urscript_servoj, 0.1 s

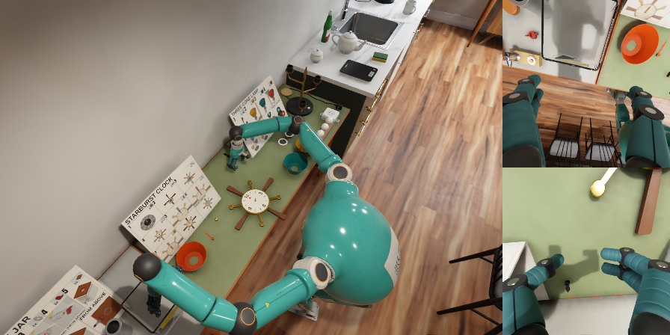R joints 120 68 -80 81 101 -90 -38, 604 -243 74, 0 1 -100, 20 98 1, 52, tips 0 -41 141, 12 27 131, -12 28 131. L joints 157 89 -103 63 -73 114 -84, 519 480 291, 0 0 -100, 0 -100 0, 126, tips 0 75 145, 12 -74 147, -12 -74 147. Torso joints 326. Base. Camera 163 603 1298, 24 -56 -80, -92 -39 0
servoj([2.1025, 1.1794, -1.4014, 1.4207, 1.7576, -1.5678, -0.6629]) # right
rq_move(150) # right
set_thumb([0.000, -0.041, 0.141]) # right
set_index([0.012, 0.027, 0.131]) # right
set_middle([-0.012, 0.028, 0.131]) # right
servoj([2.7347, 1.5467, -1.8035, 1.1038, -1.2820, 1.9823, -1.4658]) # left
rq_move(0) # left
set_thumb([0.000, 0.075, 0.145]) # left
set_index([0.012, -0.074, 0.147]) # left
set_middle([-0.012, -0.074, 0.147]) # left
set_torso([0.326])
set_base([0.000, 0.000, 0.0000])

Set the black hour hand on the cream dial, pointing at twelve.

servoj([2.0917, 1.1252, -1.3943, 1.2074, 1.7326, -1.5936, -0.9011]) # right
rq_move(182) # right
set_thumb([0.000, -0.029, 0.129]) # right
set_index([0.012, 0.022, 0.130]) # right
set_middle([-0.012, 0.022, 0.130]) # right
servoj([2.7343, 1.5460, -1.8036, 1.1023, -1.2817, 1.9823, -1.4668]) # left
